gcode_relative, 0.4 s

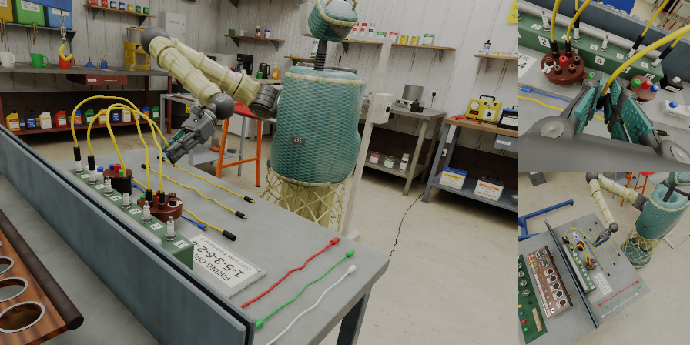R 720 -230 163, 81 -22 -54, -26 -97 1, 13. Base. Camera 1486 367 467, -87 -36 -34, -41 91 11

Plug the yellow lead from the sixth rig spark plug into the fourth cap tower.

G91 G1 X70.5 Y50.9 Z4.5 A-3.5 B-11.7 C-1.2 S0.0
M100 (base) -0.1 0.0 0.0
